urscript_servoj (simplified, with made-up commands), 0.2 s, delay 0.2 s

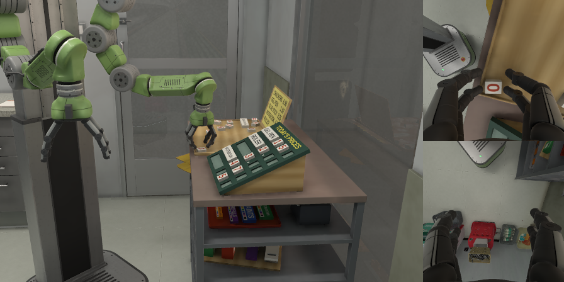R joints 4 -16 75 53 120 148 63, 494 -229 210, 0 0 -100, 61 80 0, 126, tips 18 -74 147, 18 74 147, -18 74 147, -18 -74 147. L joints 34 -27 47 74 127 123 -16, 305 399 37, -17 9 -98, 47 88 0, 39, tips 18 28 147, 18 -27 147, -18 -27 146, -18 27 146. Torso joints 847. Base. Camera 1389 -689 565, -65 69 -32, 73 69 1
right: servoj([0.0771, -0.2709, 1.3122, 0.9259, 2.0892, 2.5846, 1.0928])
right: rq_move(0)
right: set_thumb([0.018, -0.074, 0.147])
right: set_index([0.018, 0.074, 0.147])
right: set_middle([-0.018, 0.074, 0.147])
right: set_ring([-0.018, -0.074, 0.147])
left: servoj([0.5937, -0.4764, 0.8255, 1.2935, 2.2237, 2.1520, -0.2784])
left: rq_move(176)
left: set_thumb([0.018, 0.028, 0.147])
left: set_index([0.018, -0.027, 0.147])
left: set_middle([-0.018, -0.027, 0.146])
left: set_ring([-0.018, 0.027, 0.146])
set_torso([0.847])
set_base([0.000, 0.000, 0.0000])

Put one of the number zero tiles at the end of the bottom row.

left: servoj([0.6033, -0.4458, 0.8059, 1.2712, 2.2366, 2.1287, -0.2721])
left: set_index([0.018, -0.027, 0.146])
left: set_middle([-0.018, -0.028, 0.146])
